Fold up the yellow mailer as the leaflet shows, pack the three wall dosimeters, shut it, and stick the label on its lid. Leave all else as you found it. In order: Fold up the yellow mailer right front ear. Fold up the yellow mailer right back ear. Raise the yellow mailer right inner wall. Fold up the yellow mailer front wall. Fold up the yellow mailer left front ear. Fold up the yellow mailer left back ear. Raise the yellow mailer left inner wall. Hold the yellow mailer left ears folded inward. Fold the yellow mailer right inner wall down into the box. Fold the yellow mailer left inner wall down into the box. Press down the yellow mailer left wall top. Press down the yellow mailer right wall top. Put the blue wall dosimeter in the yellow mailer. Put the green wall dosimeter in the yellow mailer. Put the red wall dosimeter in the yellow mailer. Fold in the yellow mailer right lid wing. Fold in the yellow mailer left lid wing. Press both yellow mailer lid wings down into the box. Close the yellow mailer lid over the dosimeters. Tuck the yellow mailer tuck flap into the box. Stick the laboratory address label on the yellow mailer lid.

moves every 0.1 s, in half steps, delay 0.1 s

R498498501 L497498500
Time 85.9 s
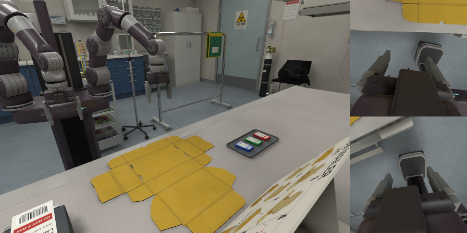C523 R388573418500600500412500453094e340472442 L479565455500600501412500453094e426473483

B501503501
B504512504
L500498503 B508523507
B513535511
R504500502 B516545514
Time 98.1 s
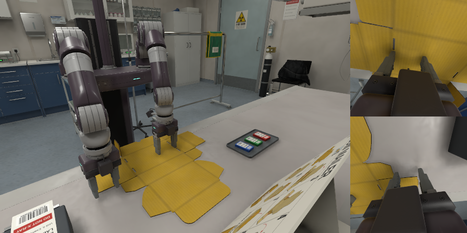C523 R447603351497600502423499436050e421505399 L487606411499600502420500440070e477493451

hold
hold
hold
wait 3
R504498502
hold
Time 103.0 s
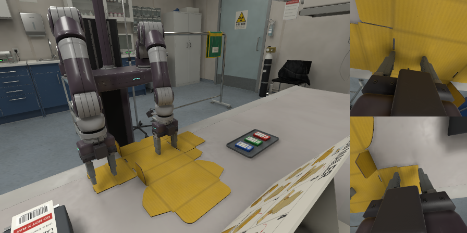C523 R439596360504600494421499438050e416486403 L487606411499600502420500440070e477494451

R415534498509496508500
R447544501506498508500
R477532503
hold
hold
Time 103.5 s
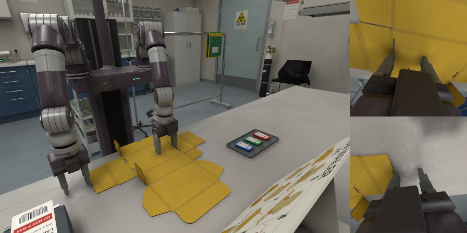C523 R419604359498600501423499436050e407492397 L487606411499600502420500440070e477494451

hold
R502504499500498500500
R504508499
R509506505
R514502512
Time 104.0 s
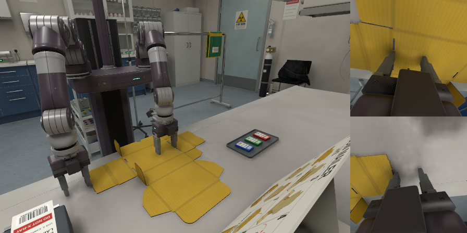C523 R420605359498600500424499435050e407493397 L487606411499600502420500440070e477494451

R510498510496500498500
R507498505492500493500
R507496505485500487500
R507494505478500482500
R503490508485506487500
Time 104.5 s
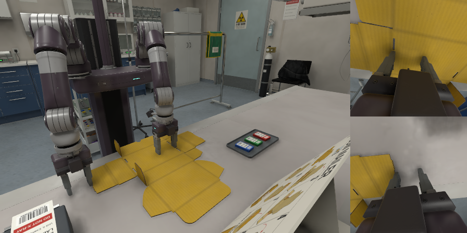C523 R421606360504600491423497436049e406489399 L487606411499600502420500440070e477494451

R500486510495512494500 L494530515
R503470510
R509452511503504498500
R519432518
R533418525
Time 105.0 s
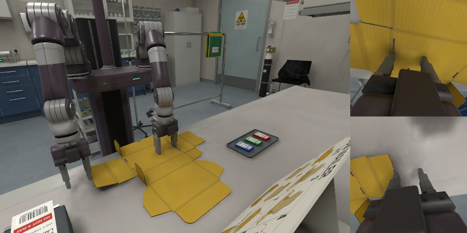C523 R422599361508599486419498441050e405483402 L487606411499600502420501440070e477494451

R546416535
R557420544
R570434554
R580450559
R585470563
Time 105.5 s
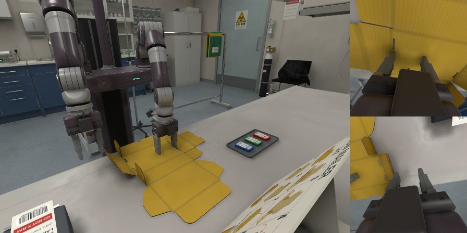C523 R434579370508599486419498441050e411466413 L487606411499600502420501440070e477494451

R577486559
R531494524
R480492488500498500500
R453484473501488502500
R455480485501476502500
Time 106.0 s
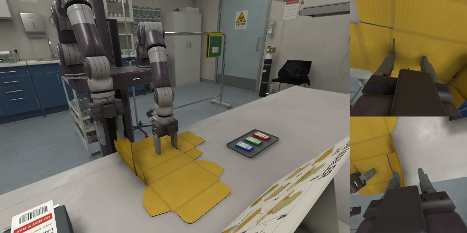C523 R445574378508599486419498441050e416462420 L487606411499600502420500440070e477494451

R477492516502458503500
R497508545504442505500
R508518559502434506500
R510518561502434506500
R511520563504434505500
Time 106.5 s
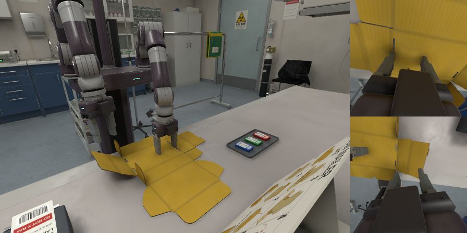C523 R440574384510599492450498414050e413460420 L487606411499600502420500440070e477494451

R514518560502434503500
R519518556500434503500
R523518556496434501500
R525518554494434499500
R525518554494436499500
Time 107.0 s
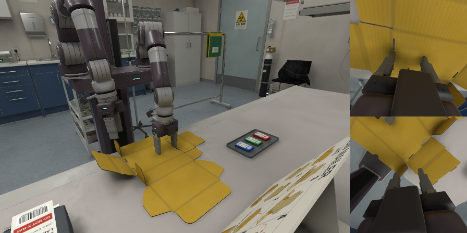C523 R444579399510599497508496400050e418461425 L487606411499600502420500440070e477494451

R526526553494436499500
R525536549496438498500
R516560533496458498500
R507574515499482498500
R501554504
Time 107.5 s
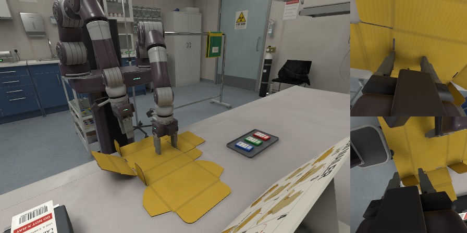C523 R450589412512599498558491419050e424468430 L487606411499600502420500440070e477494451

R500520500500500500500
hold
hold
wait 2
R500500500
hold
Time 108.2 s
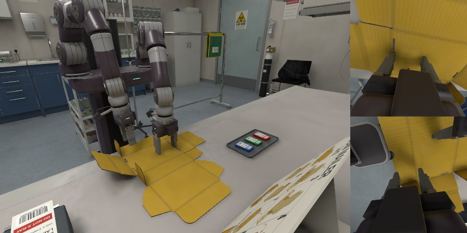C523 R450596412512599498559491420050e425474429 L487606411499600502420500440070e477494451

hold
R500512503500500500540
R499524506
R502530503
R503530498
R505526493
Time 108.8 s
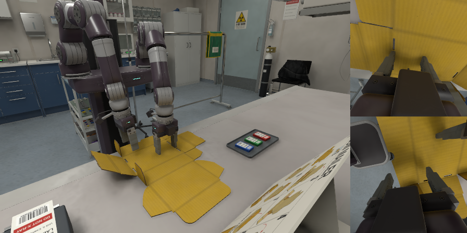C523 R451602413512599498559491420090e426480429 L487606411499600502420500440070e477494451

R507520492
R507508492
R507496492
R507484492
R508474491500500500500
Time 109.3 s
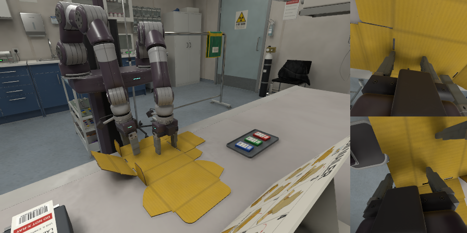C523 R452603411512599498559492420091e427481427 L487606411499600502420500440070e477494451

R514462482503498500500
R519458472
R527460463500500500500
R532466457
R540474451489502489500e501490492
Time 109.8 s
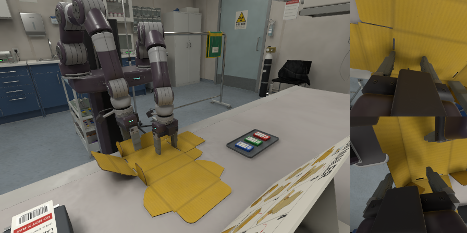C523 R455594407510600502560496420092e428475425 L487606411499600501420500439070e477494451

R543488451481504479500e497496500
R527500469482504484500
R512510486
R506524495
R505538496501500502500
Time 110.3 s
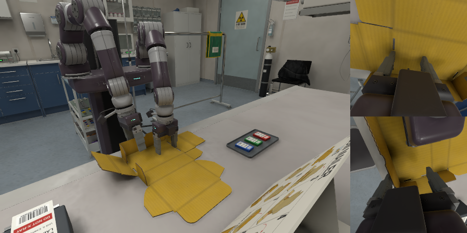C523 R461594399519598493558483420091e428476424 L487606411499600502420500439070e477494451

R506548501508498514500
R504550505514498527500
R500542503512498529500
R498534501507500522500 L495526517
R498526501 L496504518
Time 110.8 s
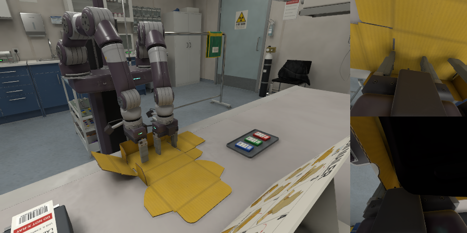C523 R461605400502600502561501421091e436485420 L487606411499600502420500439070e477494451

R497522502501500504500 L501478524
R495524504 L519454541500502503500
L540440555495500504500
L549442569495498504500
L550444573498500504500
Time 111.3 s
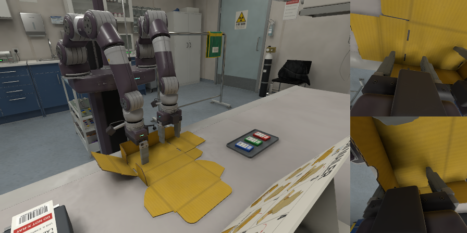C523 R461605400500600501561501420090e437487420 L492597421497600499420497440070e481484456

L537456583500500503500
L522470592500500503500
L506494595
L497518586
L495548555
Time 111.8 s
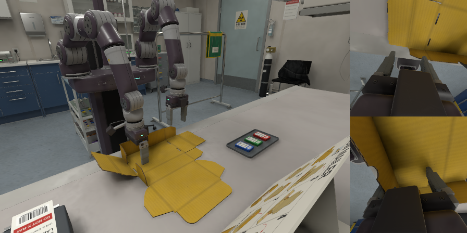C523 R461605400500600501561501421090e437487419 L498589444495600497420494440070e488469469

L499564521
L501548502502500499500
L500518500
hold
hold
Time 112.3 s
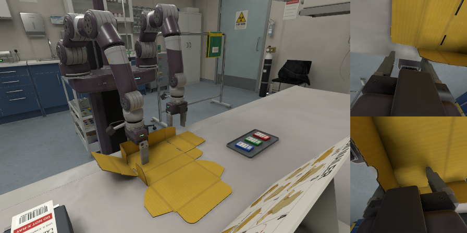C523 R461605400500600501561501421090e437487420 L498599449495600498420495440070e491476468

hold
hold
L502500496
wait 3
R497528505 L502502493500498500500
R497530505 L506502488
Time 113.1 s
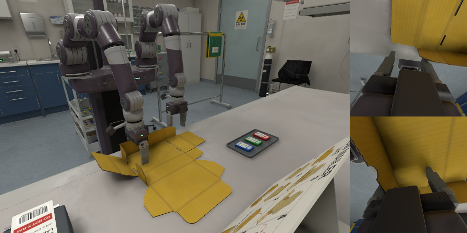C523 R461605400500600501561501421091e437487419 L498599449495600498420495440070e491476468

L515502480500498500500
L525502473
L528502458
L524502443
L509500437
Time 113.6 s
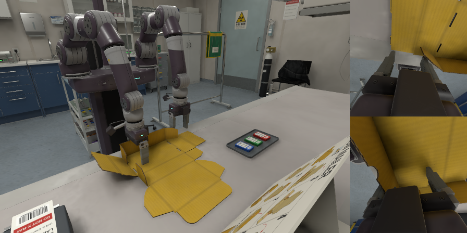C523 R461605400500600501561501421091e437487419 L502600443495600498421495439070e492478466

L491502436
L473502440
L459502451
L448500467
L444500483
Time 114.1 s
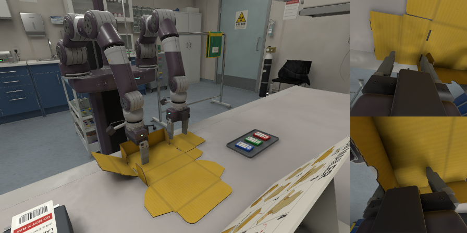C523 R461605400500600501561501421091e437487420 L497600428496600498421496439070e485482459

L455500495
L480502503
L528502503
L569502507
R497532505 L589502516
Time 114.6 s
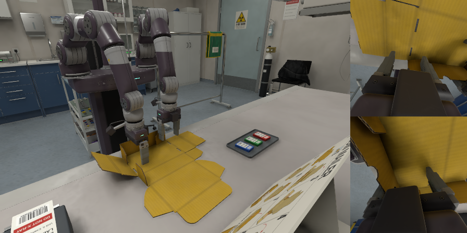C523 R461605400500600501561501421091e437487420 L491599427496600498421495439070e483481458

L593502521
L598502499502502499500
L605502471503504495500
L607502449505506493500
L601504441507506492500
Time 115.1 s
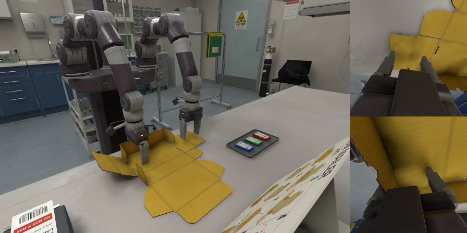C523 R461605400500600501561501421091e437487419 L519600426496600499420497440070e499490461

L575522449505506493500
L546538464502504493500
L521532481
hold
hold
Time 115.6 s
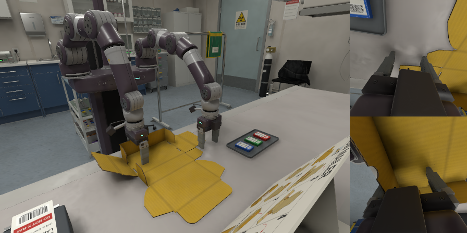C523 R461605400500600501561501421091e437487419 L532605417500600503418502443070e502504459

hold
L502502496
hold
L502506496
L505512496
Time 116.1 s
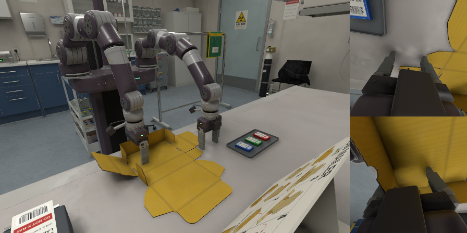C523 R461605400500600501561501421091e437487419 L532605417501600502418502443070e502504459

L505514496
L503510498
L499506496
L495504494
L494504492
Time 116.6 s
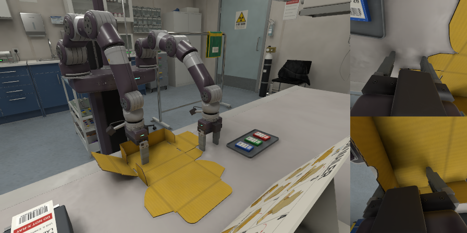C523 R461605400500600501561501421091e437487419 L533607416501600502418502443070e502506459

L493504491
L494504492
hold
L496504495
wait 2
L496504495497500500500
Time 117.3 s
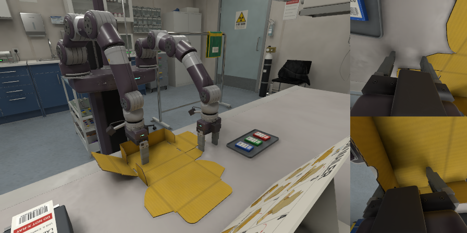C523 R461605400500600501561501421091e437487419 L532607415501600502418502443069e502507458

L495504494493500495500
L496502495485502487500
L496500495476500483500
L493498498483494488500
L490494497493488498500
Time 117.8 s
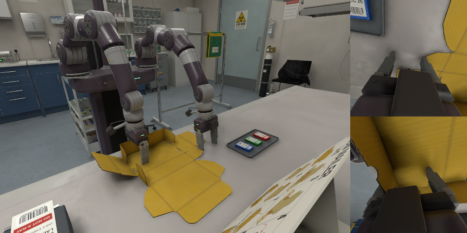C523 R461605400500600501561501421091e437488419 L531606416512599489420503440069e500498460

L488480494
L483464488500498503500
L473456478
L463456468
L449468458
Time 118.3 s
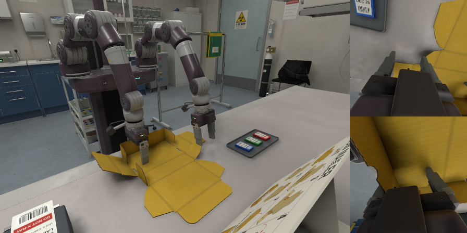C523 R461605400500600501561501421091e437487419 L527596413512599488422502438069e496490460

L440486453
L442510452
L447528455
L459546464
L472554474
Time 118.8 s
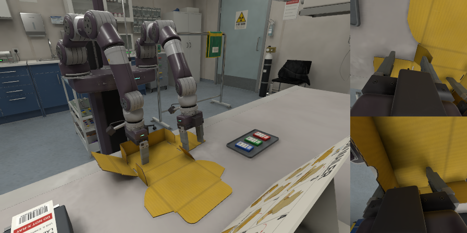C523 R461605400500600501561501421091e437487420 L513599402512599489422502437070e487495454

L486544485
L496522495
L508486504
L520462512
L538452526
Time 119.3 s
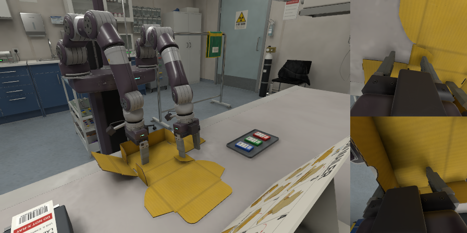C523 R461605400500600501561501421091e437487420 L512600402511599488422502438070e487496454

L552462543
L556484571505502503500
L550504596511504507500
L544516608512504509500
L541518610513504507500
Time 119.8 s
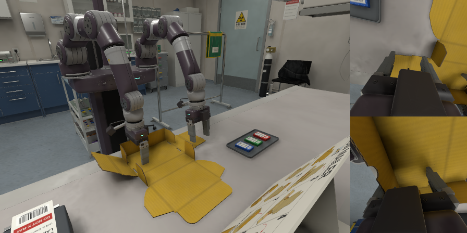C523 R461605400500600501561501421091e437487419 L524596419508599492421501439070e495488460

L542518612513506507500
L538520607513506507500
L526534581511504507500
L514546550508502504500
L506534521
